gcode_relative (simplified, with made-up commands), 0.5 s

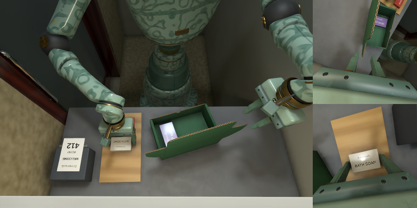R 487 -343 877, 29 -8 -95, -24 -97 1, 89. L 584 51 1090, -4 -27 -96, -100 -1 5, 35. Base. Camera 708 -246 1597, -43 9 -90, 26 96 -2

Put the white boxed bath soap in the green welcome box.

T1 G91 G1 X0.4 Y-0.3 Z-0.6 A0.0 B0.0 C0.0 S85.9
